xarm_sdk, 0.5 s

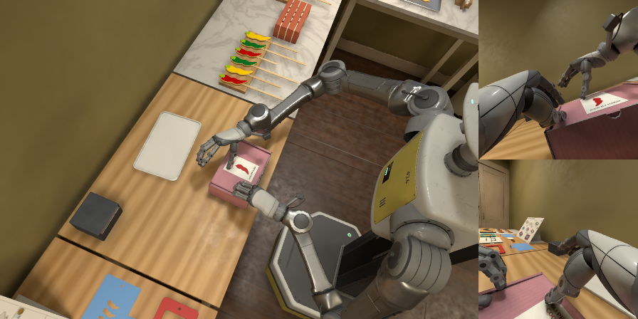R 640 45 121, 3 71 -71, 74 46 49, 101, tips 10 -4 134, 25 112 135, 7 112 136, -11 113 131. L 527 85 95, 74 -23 -63, -66 -11 -74, 14, tips 16 -36 134, 25 -66 135, 7 -67 135, -12 -67 131. Base. Camera 469 557 1145, 9 -48 -87, -92 -37 11
right.set_servo_cartesian([639.8, 45.3, 120.8, 145.4, -30.6, 141.3])
right.set_gripper_position(824)
right.move_thumb(9.6, -4.5, 133.5)
right.move_index(24.8, 112.2, 134.9)
right.move_middle(6.7, 112.2, 135.7)
right.move_ring(-11.3, 113.2, 131.1)
left.set_servo_cartesian([526.8, 84.9, 95.4, -130.4, -13.4, -96.1])
left.set_gripper_position(116)
left.move_thumb(16.2, -36.4, 134.1)
left.move_index(24.9, -66.3, 135.5)
left.move_middle(6.7, -67.3, 135.4)
left.move_ring(-11.7, -66.7, 130.8)
base.move(0.0, 0.0, 0.0)

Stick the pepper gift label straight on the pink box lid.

right.set_servo_cartesian([633.4, -2.1, 119.8, 144.7, -30.2, 141.3])
right.set_gripper_position(834)
right.move_thumb(9.3, -5.7, 133.3)
right.move_index(25.3, 112.5, 134.5)
right.move_middle(6.6, 111.7, 135.6)
right.move_ring(-11.3, 113.4, 130.9)
left.set_servo_cartesian([527.3, 84.6, 94.3, -130.4, -13.4, -96.1])
left.set_gripper_position(171)
left.move_thumb(15.2, -29.2, 135.0)
left.move_index(24.8, -65.8, 135.7)
base.move(0.1, 0.0, 0.0)
